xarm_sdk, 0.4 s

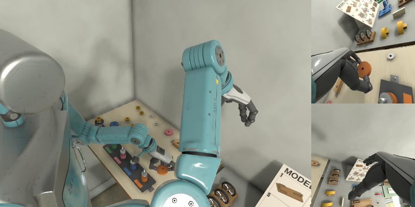R 553 -30 1295, 0 0 -100, 100 0 0, 96, tips 15 -12 123, 21 106 124, 4 106 125. L 444 156 873, 1 0 -100, -96 29 -1, 27, tips 16 -18 107, 16 -76 108, 6 -44 65. Base. Camera 261 -415 1670, 19 79 -59, 98 -22 3
right.set_servo_cartesian([552.6, -29.8, 1294.9, -179.8, 0.0, 90.0])
right.set_gripper_position(850)
right.move_thumb(15.0, -12.0, 123.1)
right.move_index(21.2, 105.6, 124.3)
right.move_middle(4.0, 106.3, 125.3)
left.set_servo_cartesian([443.7, 155.8, 873.1, -179.6, 0.0, -106.9])
left.set_gripper_position(242)
left.move_thumb(15.7, -17.8, 107.1)
left.move_index(16.1, -76.2, 107.9)
left.move_middle(6.4, -44.1, 64.7)
base.move(0.0, 0.0, 0.0)

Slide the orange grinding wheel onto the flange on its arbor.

right.set_servo_cartesian([552.5, -29.7, 1295.0, -179.9, 0.0, 90.0])
left.set_servo_cartesian([372.2, 170.5, 890.6, -180.0, 0.0, -106.9])
left.set_gripper_position(111)
left.move_thumb(15.9, -24.1, 105.6)
left.move_index(17.0, -69.6, 106.2)
left.move_middle(6.4, -45.1, 62.7)
base.move(0.1, 0.0, 0.0)
